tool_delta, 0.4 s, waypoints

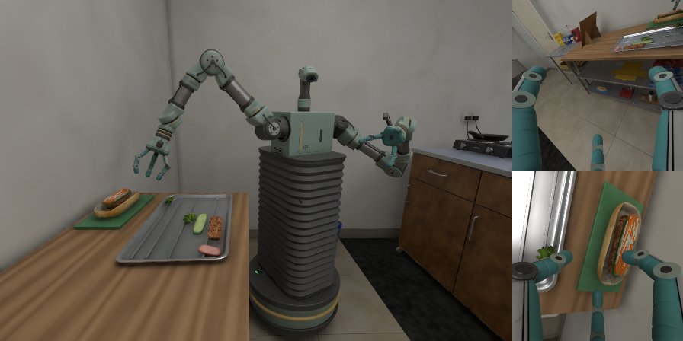R -423 252 937, -31 88 -37, -95 -24 21, 76, tips 0 -46 146, 40 23 147, -39 23 147. L 489 134 946, -71 27 -65, -69 -12 71, 142, tips 0 82 147, 71 -41 147, -71 -41 147. Base. Camera 389, 0 24 97, 100 -1 0

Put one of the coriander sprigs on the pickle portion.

R494485502483492533501t500500500i500500500m500500500 L500500500500500500500 B500500500
